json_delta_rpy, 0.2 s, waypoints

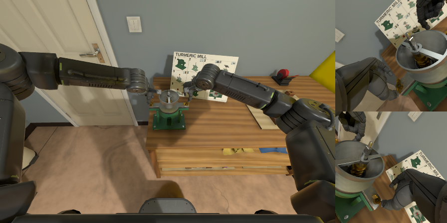R 593 -102 190, 1 0 -100, 95 32 1, 23, tips 13 14 105, 13 63 106, 5 37 62, -8 34 56, -18 33 50. L 576 84 186, 0 0 -100, -99 13 0, 23, tips 6 -14 104, 13 -64 105, 5 -36 62, -8 -34 55, -18 -33 50. Base. Head 0 49. Camera 138 0 599, 65 0 -76, 0 -100 0

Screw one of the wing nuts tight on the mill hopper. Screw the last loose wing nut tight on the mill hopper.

{"right": {"position": {"x": -17.6, "y": 1.9, "z": -0.2}, "rotation": {"roll": 0.0, "pitch": 0.1, "yaw": 7.0}, "thumb": {"thumb_x": -0.3, "thumb_y": -0.2, "thumb_z": 0.1}, "index": {"index_x": 0.4, "index_y": -0.4, "index_z": 0.0}, "middle": {"middle_x": -0.1, "middle_y": 0.1, "middle_z": 0.2}, "ring": {"ring_x": 0.0, "ring_y": 0.1, "ring_z": -0.1}, "little": {"little_x": 0.2, "little_y": 0.0, "little_z": 0.1}}, "left": {"position": {"x": -6.6, "y": 0.9, "z": 2.9}, "rotation": {"roll": 0.0, "pitch": 0.0, "yaw": 7.5}, "grip": 0.25, "thumb": {"thumb_x": 3.0, "thumb_y": -2.0, "thumb_z": 0.0}, "middle": {"middle_x": 0.0, "middle_y": 0.0, "middle_z": 0.1}, "ring": {"ring_x": 0.0, "ring_y": 0.0, "ring_z": -0.5}, "little": {"little_x": 0.2, "little_y": 0.0, "little_z": 0.0}}, "base": {"forward": -0.1, "left": -0.1, "turn_left": 0.0}, "head": {"pan": 0.1, "tilt": 0.0}}
